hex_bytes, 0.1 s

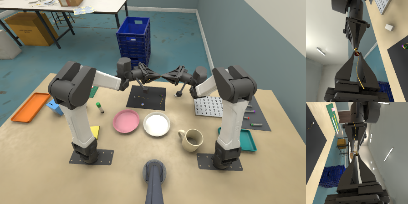R 60 473 540, -92 -12 38, 6 -98 -17, 6. L 29 474 541, 89 14 44, -18 98 5, 14. Camera 638, 0 80 61, 100 0 0

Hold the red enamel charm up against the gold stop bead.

80B8008087FF80E802F61800800800800800800D0B
